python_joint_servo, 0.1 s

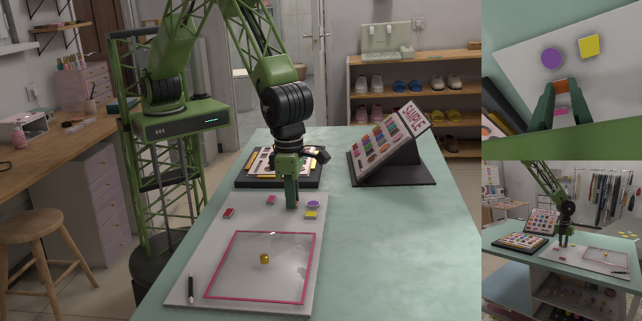R joints -1 51 89 0 40 -47, 959 21 11, 0 0 -100, 75 -66 0, 25. Torso joints 648. Base. Camera 1817 -479 495, -86 38 -34, 43 90 -10
arm.servo_j([-0.024, 0.895, 1.546, -0.005, 0.701, -0.821])
arm.gripper.move(0.025)
torso.move(0.648)
base.move(0.000, 0.000, 0.000)

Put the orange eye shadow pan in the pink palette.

arm.servo_j([-0.024, 0.887, 1.545, -0.005, 0.710, -0.821])
arm.gripper.move(0.000)
